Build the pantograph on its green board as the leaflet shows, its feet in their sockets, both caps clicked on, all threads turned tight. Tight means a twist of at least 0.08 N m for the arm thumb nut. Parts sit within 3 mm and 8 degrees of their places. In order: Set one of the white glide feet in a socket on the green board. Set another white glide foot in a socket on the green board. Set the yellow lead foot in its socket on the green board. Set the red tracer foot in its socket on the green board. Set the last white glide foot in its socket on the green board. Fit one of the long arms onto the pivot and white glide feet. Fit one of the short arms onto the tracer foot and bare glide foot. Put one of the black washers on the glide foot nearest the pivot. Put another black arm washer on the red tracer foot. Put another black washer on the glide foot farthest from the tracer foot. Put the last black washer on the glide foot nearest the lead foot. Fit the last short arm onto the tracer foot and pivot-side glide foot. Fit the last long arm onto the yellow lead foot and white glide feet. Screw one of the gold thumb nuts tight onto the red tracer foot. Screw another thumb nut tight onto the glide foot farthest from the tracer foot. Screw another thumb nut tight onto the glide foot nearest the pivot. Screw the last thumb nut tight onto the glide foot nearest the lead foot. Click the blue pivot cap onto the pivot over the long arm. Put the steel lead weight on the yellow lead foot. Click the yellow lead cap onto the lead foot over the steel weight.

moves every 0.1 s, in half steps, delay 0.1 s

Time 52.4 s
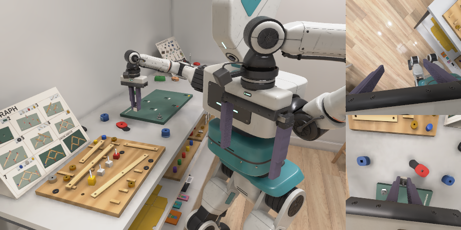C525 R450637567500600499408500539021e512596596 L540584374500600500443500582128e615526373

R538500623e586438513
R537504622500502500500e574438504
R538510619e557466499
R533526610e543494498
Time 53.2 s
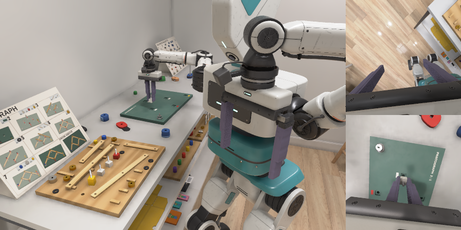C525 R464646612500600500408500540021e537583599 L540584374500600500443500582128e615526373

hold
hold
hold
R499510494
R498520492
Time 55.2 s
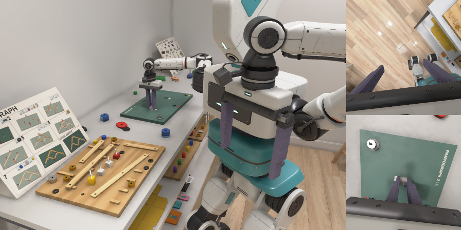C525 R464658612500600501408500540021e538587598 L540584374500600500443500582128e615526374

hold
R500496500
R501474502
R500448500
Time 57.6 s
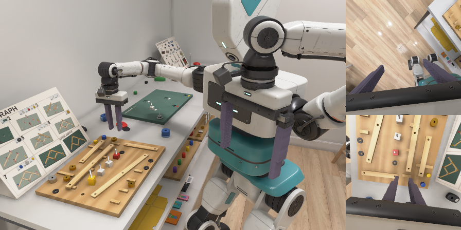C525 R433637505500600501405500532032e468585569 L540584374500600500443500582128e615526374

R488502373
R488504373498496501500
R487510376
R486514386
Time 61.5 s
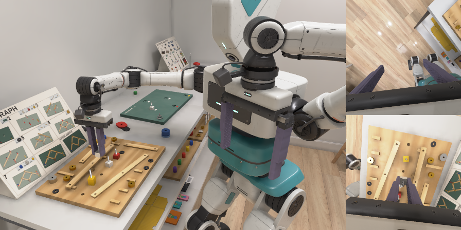C525 R428636462500600500404500529021e452585529 L540584374500600500443500582128e615526374

R515500616500502500500
R516500625
R517500626501502497500
R517500626
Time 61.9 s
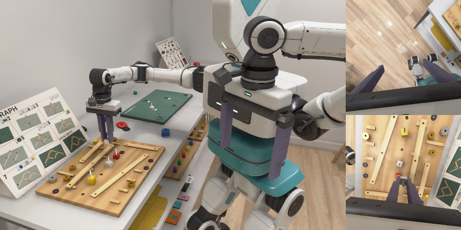C525 R431636487499600499405499530021e458585552 L540584374500600500443500582128e615526374

R517500626502502499500
R517500626502504499500
R516500625
R516500625
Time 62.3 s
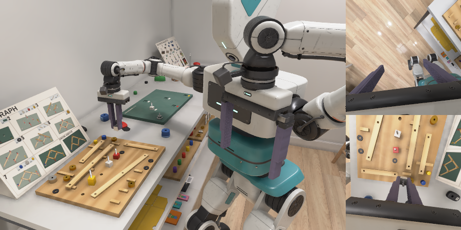C525 R435636515499600499405500533021e473585575 L540584374500600500443500582128e615526374

R516500625502502499500
R514500626
R514500626502502499500e581496546
R517500626502504499500
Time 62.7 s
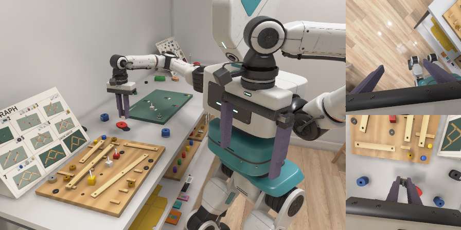C525 R438637542500600500406500534021e492582589 L540584374500600500443500582128e615526374

R516500625
R514500626
R514500626502502499500e560498516
R517500626e548502512
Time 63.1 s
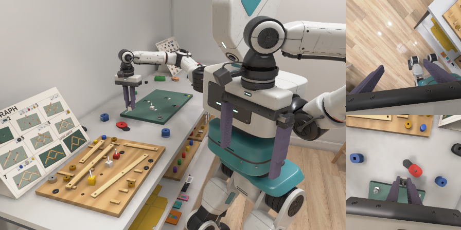C525 R441637570500600499406500535021e509581596 L540584374500600500443500582128e615526374

R517500626503502501500e539500508
R514500626503504501500e535498505
R514500626e520498502
R514498626e512494500
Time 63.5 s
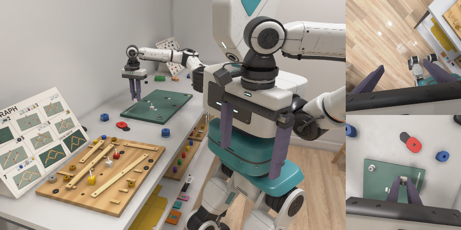C525 R445637598500600499407500537021e519581598 L540584374500600500443500582128e615526374

R516500625501502502500e498498501
R516504625
R513514624503502501500
R512530613
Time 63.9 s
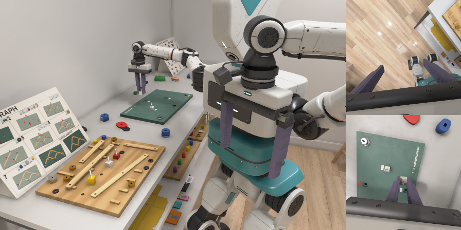C525 R449637626500600499408500539021e519580598 L540584374500600500443500582128e615526374

R508542599504502500500
R506542570
R501534538503502501500
R497518515
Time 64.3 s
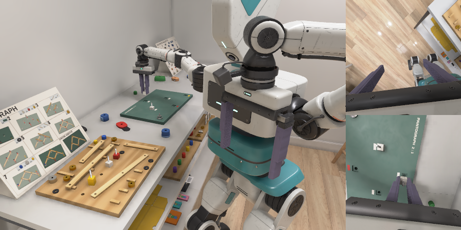C525 R451646644500600499408500540021e510581596 L540584374500600500443500582128e615526374

hold
R498500501
R500500500
R499502498
R498510497
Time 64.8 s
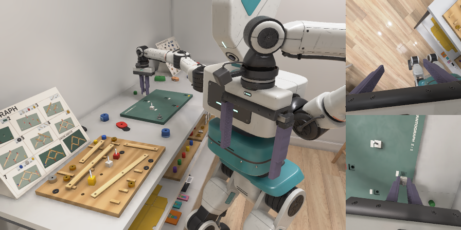C525 R451647645500600500408500540021e508582596 L540584374500600500443500582128e615526374

R496520493
R496524493
R497522495
R498524497
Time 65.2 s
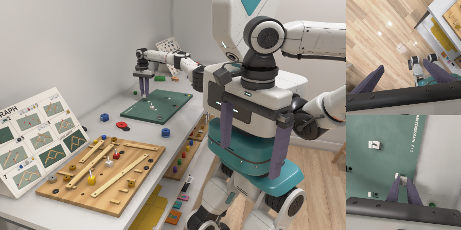C525 R451651644500600500408500540021e508583596 L540584374500600500443500582128e615526374

R500526500e497514499
R500526500e497514499
R500520500e500512500
R500510500
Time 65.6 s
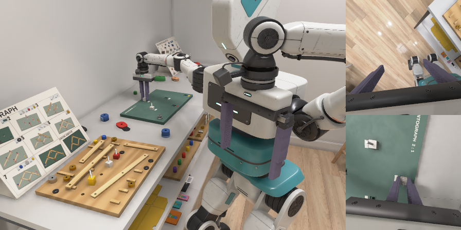C525 R450656644500600500409500540021e508586596 L540584374500600500443500582128e615527374

hold
hold
R500500500500500500511
hold
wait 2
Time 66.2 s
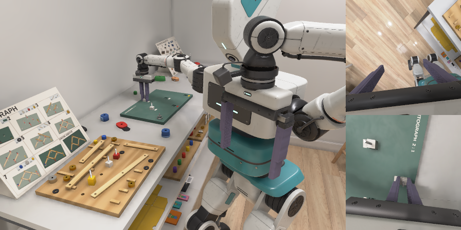C525 R450658644500600500408500540021e508586596 L540584374500600500443500582128e615527374

hold
hold
R500486500
R500462500
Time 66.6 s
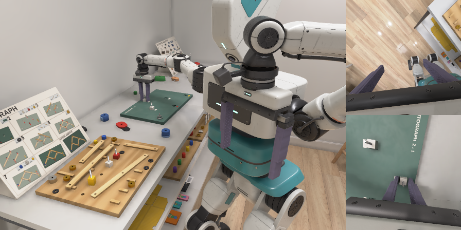C525 R450657644500600500408500540032e508586596 L540584374500600500443500582128e615527374

R501438497500502500500
R500418493500508500500
R495422466500514500500
R488442422499520498500e534488508
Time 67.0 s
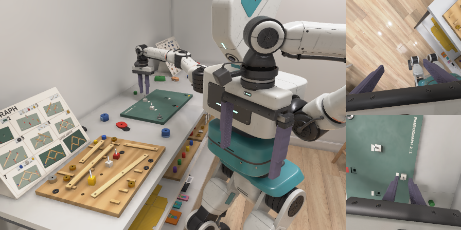C525 R450643642499600500410499544032e509582596 L540584374500600500443500582128e615526374

R485466389499524498500e544500509
R482486376500524500500e539504508
R484498371498522501500e524504505
R483502369497522499500e510506501
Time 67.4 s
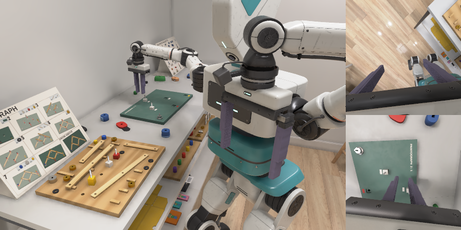C525 R447636619500600501419499558032e518580598 L540584374500600500443500582128e615526374

R483502369497522499500e493508500
R482500368497520499500
R482502368497520499500
R482502368497522499500
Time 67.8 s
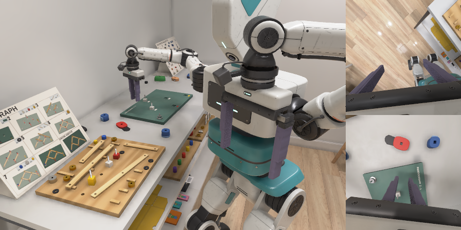C525 R443636591500600502429499571032e518581598 L540584374500600500443500582128e615526374

R482500368497522499500
R481500370497522499500e441510485
R481500370497520499500
R481500370498520501500
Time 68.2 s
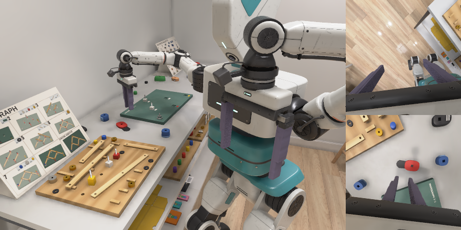C525 R439636562500600501442499581032e507581595 L540584374500600500443500582128e615526374

R484502371498522501500
R483500374497522499500
R482500372497522499500
R482500372498522501500
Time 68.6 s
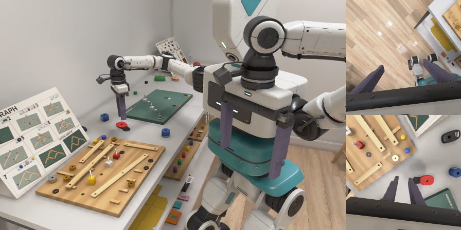C525 R435636534500600500456500590032e489583588 L540584374500600500443500582128e615526374

R482500372498520501500
R482500372498520501500
R483500374500522500500e425504409 Le500500500
R483500374500522500500
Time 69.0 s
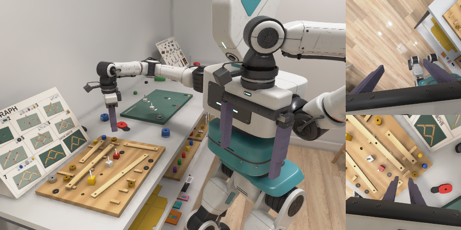C525 R431636506500600500470500596032e470585571 L540584374500600500443500582128e615526374

R482500372498522501500
R482502372498522501500
R480500373499520503500
R482502372499518503500
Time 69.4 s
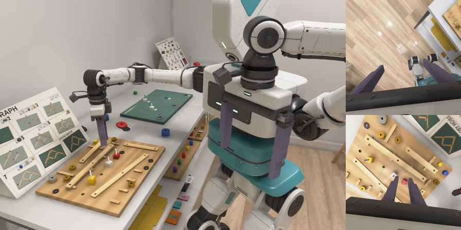C525 R427636478501600501487499599032e456586548 L540584374500600500443500582128e615526374

R482506376498518501500
R481512382498518501500
R483516402498516504500
R489518433498514504500
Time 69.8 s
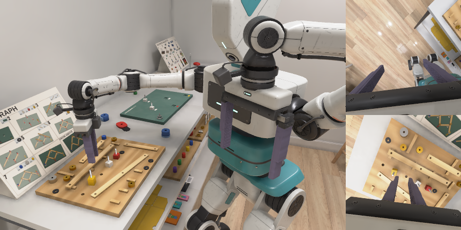C525 R424638451501600501501499600032e452585521 L540584374500600500443500582128e615526374

R494514465498510501500
R495508487
hold
hold
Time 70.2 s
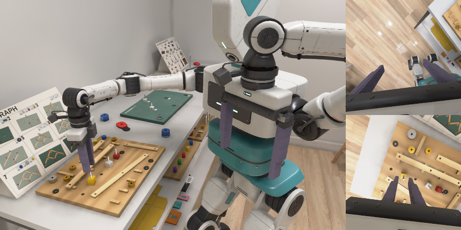C525 R423641444501600500507500600032e453586511 L540584374500600500443500582128e615526374

hold
R500520500500502500500
R501542502500504500500
R499554503
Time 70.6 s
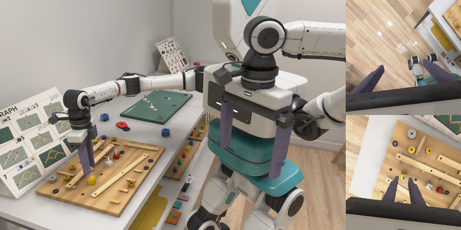C525 R423644444501600500508500600032e452587511 L540584374500600500443500582128e615526374

R498554501
R500542500
R500528500
R500514500
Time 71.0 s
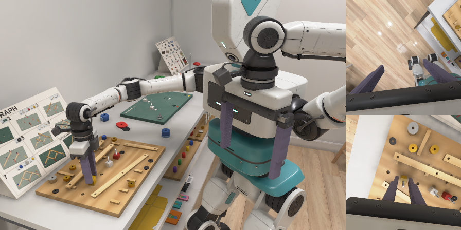C525 R423654444501600500508500600032e453592512 L540584374500600500443500582128e615526374

hold
hold
R500498500500500500468
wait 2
R500500500
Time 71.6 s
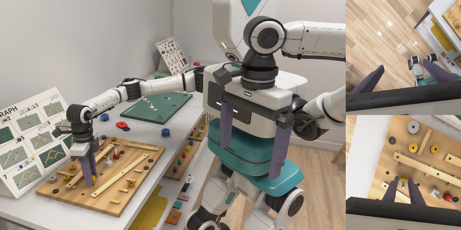C525 R423655444500600500508500600032e453592512 L540584374500600500443500582128e615526374

hold
hold
R500498500
R500482500
R500462500
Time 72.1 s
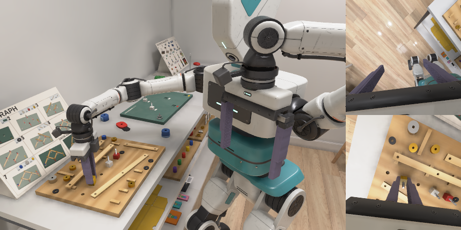C525 R423655444500600500508500600021e453592512 L540584374500600500443500582128e615526374

R500438500
R500424500
R500434500
R500456500500500500500
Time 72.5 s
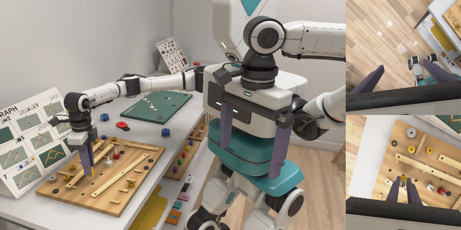C525 R422642444500600500508500600021e452587512 L540584374500600500443500582128e615526374

R500478500
hold
hold
hold
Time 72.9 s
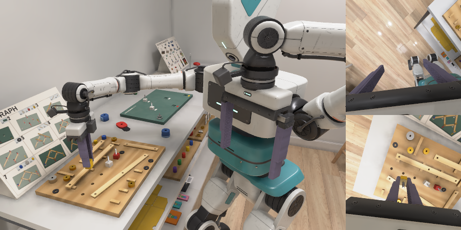C525 R422636444500600500508500600021e452584511 L540584374500600500443500582128e615526374

R505500529
R512500562500502500500
R518500596500504500500
R524500615501506497500
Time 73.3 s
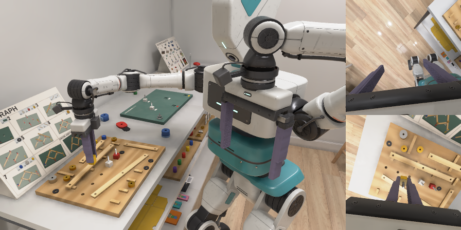C525 R424636453499600500509500600021e452585519 L540584374500600500443500582128e615526374

R525500624501506497500e518500624
R525500624501504497500
R525500624501504497500
R523500625502506499500
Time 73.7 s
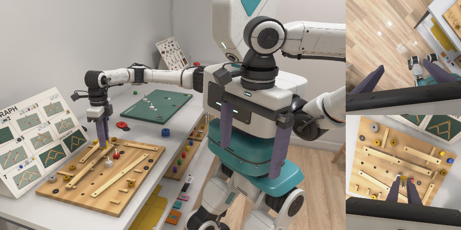C525 R430636480499600499513501599021e456586545 L540584374500600500443500582128e615526374

R524500627502506499500
R526500626501504497500
R526500626501504497500
R523500625502504499500
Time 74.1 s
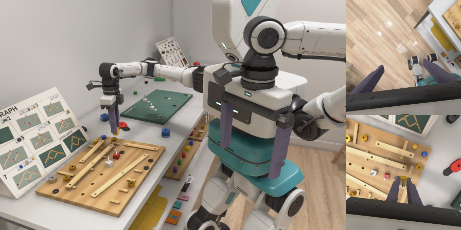C525 R435636507500600499517501599021e469585569 L540584374500600500443500582128e615526374

R525500624502504499500
R529500624502506499500
R531500623502506499500
R535500621502504499500e600494551
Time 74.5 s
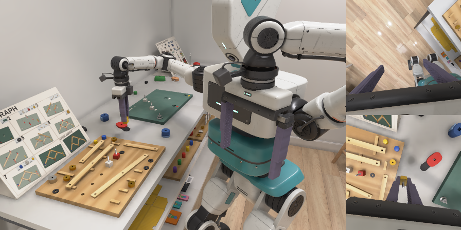C525 R441636535500600500520500598021e489582587 L540584374500600500443500582128e615526374

R539500621502504499500
R542500619500506500500
R547500618502506499500
R550498616502506499500e596500514
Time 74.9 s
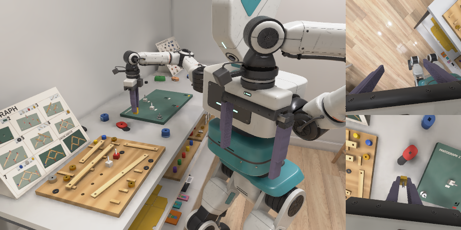C525 R450636561499600499524501597021e512581597 L540584374500600500443500582128e615526374

R554500614e592506507
R556500613502504499500e586504501
R561500610502506499500e583502496
R564500608502506499500e574502492
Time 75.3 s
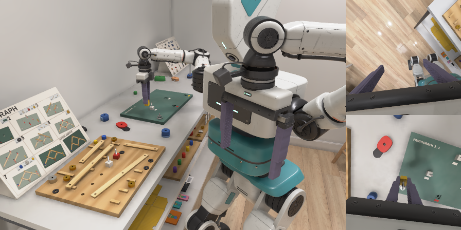C525 R462636586500600500527500596021e533581599 L540584374500600500443500582128e615526374

R568500606502504499500e567500489
R570500605502504499500e558500488
R571498604502506499500e550500487
R573498603500506500500e542520490
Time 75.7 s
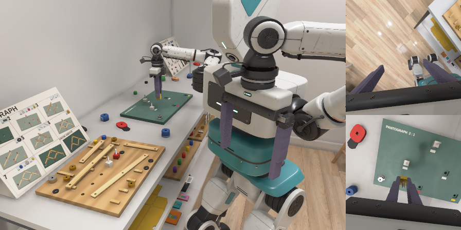C525 R477636610500600500531500595021e549582596 L540584374500600500443500582128e615526374

R573498603502504499500e521560493
R575500602502504499500e506574494
R574502601502506499500e498548497
R574502601502506499500e499510498
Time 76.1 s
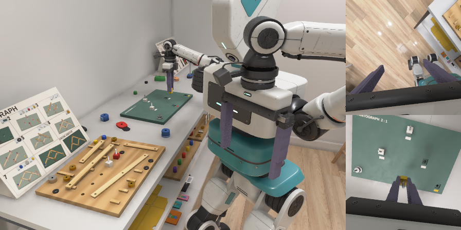C525 R494636632499600499535501594021e554592595 L540584374500600500443500582128e615526374

R573504603503504498500e495486503
R571510604503504498500
R563522598503504498500
R553534589503504498500
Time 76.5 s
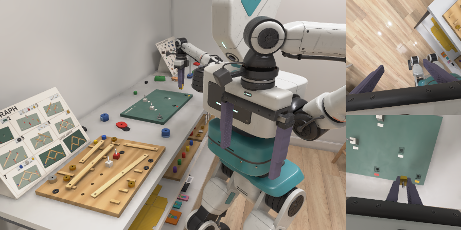C525 R510638654500600498538502592021e552591595 L540584374500600500443500582128e615526374

R535536565503504498500
R518530540
R506516519504502500500
hold
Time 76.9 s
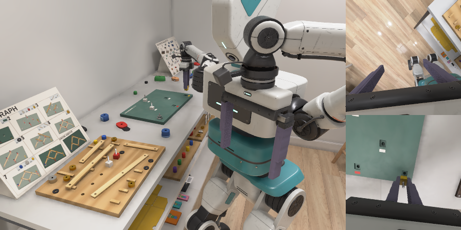C525 R517646666500600499540501592021e544588597 L540584374500600500443500582128e615526374

R498500501
hold
hold
hold
R494510501
